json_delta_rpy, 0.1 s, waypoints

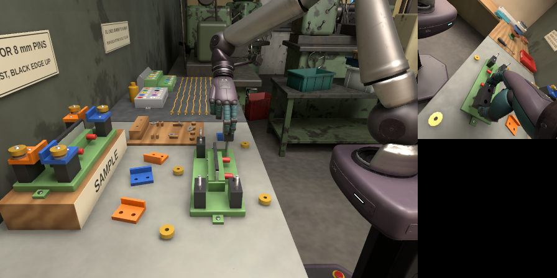R 427 -159 114, -1 -1 -100, 1 100 -1, 49, tips 14 15 124, 23 79 126, 6 79 125, -10 42 56, -22 42 51. Base. Camera 502 531 408, -3 -90 -44, -100 2 1

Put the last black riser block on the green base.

{"arm": {"position": {"x": 0.0, "y": -0.4, "z": -25.6}, "rotation": {"roll": 0.5, "pitch": -0.5, "yaw": 0.0}, "grip": 0.35, "thumb": {"thumb_x": 0.7, "thumb_y": 17.9, "thumb_z": -3.0}, "index": {"index_x": -0.8, "index_y": -9.6, "index_z": -1.1}, "middle": {"middle_x": 0.3, "middle_y": -9.6, "middle_z": -2.1}, "ring": {"ring_x": 0.4, "ring_y": -1.1, "ring_z": 0.9}, "little": {"little_x": 0.7, "little_y": -0.8, "little_z": 0.6}}, "base": {"forward": 0.2, "left": -0.1, "turn_left": 0.0}}
